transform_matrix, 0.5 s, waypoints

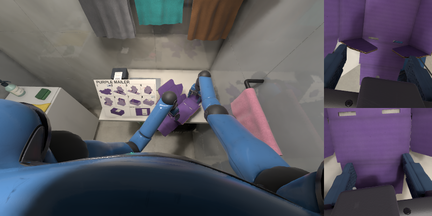R 633 -160 16, -12 7 -99, 49 87 0, 75. L 437 0 94, 13 -10 -99, -63 -78 0, 94. Base. Camera 90 9 802, 47 7 -88, 15 -99 0
right matrix: -0.864 0.490 -0.115 0.633 0.485 0.872 0.068 -0.160 0.134 0.003 -0.991 0.016; gripper: 0.075
left matrix: 0.769 -0.626 0.127 0.437 -0.618 -0.780 -0.097 0.000 0.160 -0.004 -0.987 0.094; gripper: 0.094
base: 0.000 0.000 0.000

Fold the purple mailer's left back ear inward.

right matrix: -0.863 0.490 -0.123 0.634 0.481 0.871 0.100 -0.152 0.156 0.027 -0.987 0.004; gripper: 0.074
left matrix: 0.753 -0.646 0.124 0.441 -0.638 -0.763 -0.100 0.002 0.159 -0.003 -0.987 0.092
